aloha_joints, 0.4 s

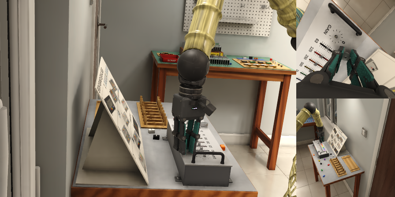R joints 134 25 4 97 -33 -38 -48, 765 -391 80, 1 0 -100, 86 -52 1, 20. Torso joints 602. Camera 1751 53 517, -83 -48 -28, -52 85 7
[2.332, 0.429, 0.076, 1.702, -0.569, -0.671, -0.832, 0.18, 0.602]

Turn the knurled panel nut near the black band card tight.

[2.333, 0.306, -0.042, 1.699, -0.304, -0.620, -0.333, 0.00, 0.602]
